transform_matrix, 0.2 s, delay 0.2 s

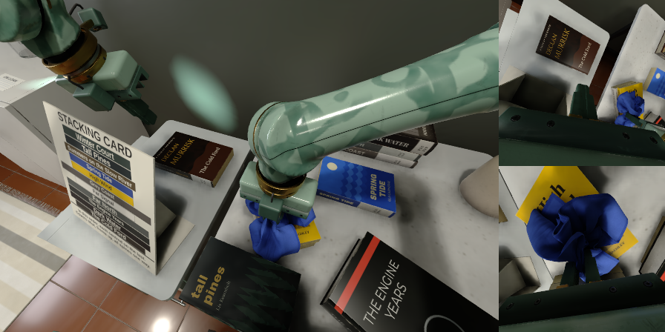R 399 -7 820, 0 -1 -100, -22 -98 1, 11. L 505 249 944, 30 -20 -93, -4 -98 20, 0. Base. Head 9 52. Camera 222 11 1192, 61 9 -78, 15 -99 0
right matrix: 0.975 -0.222 -0.001 0.399 -0.222 -0.975 -0.007 -0.007 0.001 0.006 -1.000 0.820; gripper: 0.011
left matrix: 0.954 -0.044 0.295 0.505 0.017 -0.979 -0.202 0.249 0.298 0.198 -0.934 0.944; gripper: 0.000
base: 0.000 0.000 0.000
head: 0.150 0.900

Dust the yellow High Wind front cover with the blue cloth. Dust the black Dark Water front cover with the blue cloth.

right matrix: 0.975 -0.220 0.003 0.487 -0.220 -0.975 -0.002 0.019 0.004 0.002 -1.000 0.818; gripper: 0.006
left matrix: 0.955 -0.044 0.295 0.506 0.017 -0.979 -0.203 0.249 0.297 0.199 -0.934 0.944
